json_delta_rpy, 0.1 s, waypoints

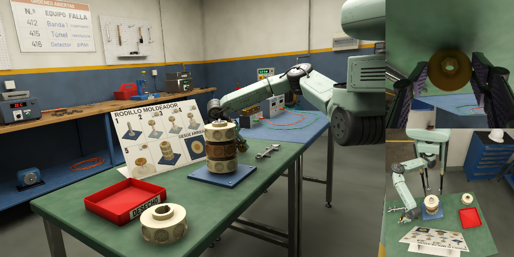R 789 -172 839, -3 -60 -80, 100 -5 0, 56. Base. Camera -29 759 1213, 77 -60 -22, -63 -77 -8

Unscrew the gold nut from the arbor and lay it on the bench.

{"arm": {"position": {"x": -0.5, "y": -9.6, "z": -0.2}, "rotation": {"roll": 12.4, "pitch": -0.3, "yaw": 0.0}, "grip": 0.45}, "base": {"forward": 0.0, "left": -0.3, "turn_left": 0.0}}
